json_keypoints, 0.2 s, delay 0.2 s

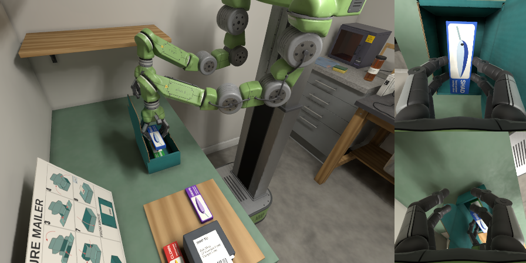R 522 -214 1026, 14 0 -99, -86 50 -12, 40, tips 18 -28 147, 18 28 147, -18 28 146, -18 -28 146. L 540 -21 935, 0 0 -100, 100 -1 0, 40, tips 19 28 146, 18 -28 146, -18 -28 146, -18 28 146. Base. Camera 715 693 1550, -37 -68 -64, -89 44 4
{"right": {"points": [505.3, -213.8, 1144.8, 547.1, -228.8, 1029.4, 496.1, -198.7, 1022.4], "thumb": [18.4, -27.8, 146.7], "index": [18.4, 27.8, 146.6], "middle": [-18.4, 27.7, 146.2], "ring": [-18.4, -27.6, 146.4]}, "left": {"points": [540.4, -20.7, 1054.7, 570.7, -21.0, 934.7, 510.2, -20.5, 934.7], "thumb": [18.6, 28.3, 146.3], "index": [18.4, -28.2, 146.3], "middle": [-18.4, -28.3, 146.2], "ring": [-18.4, 28.2, 146.4]}, "base": [0.0, 0.0, 0.000]}

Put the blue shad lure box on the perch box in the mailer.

{"right": {"points": [505.4, -213.8, 1144.7, 547.4, -229.1, 1029.3, 496.0, -198.7, 1022.2], "index": [18.4, 27.8, 146.0], "middle": [-18.4, 27.8, 146.2], "ring": [-18.4, -27.3, 146.3]}, "left": {"points": [543.6, -19.2, 1026.7, 566.3, -19.5, 906.7, 520.8, -18.7, 906.8], "thumb": [18.6, 19.2, 143.9], "index": [18.4, -14.0, 143.0], "middle": [-18.4, -14.9, 142.8], "ring": [-18.4, 14.3, 142.9]}, "base": [0.1, 0.1, 0.000]}
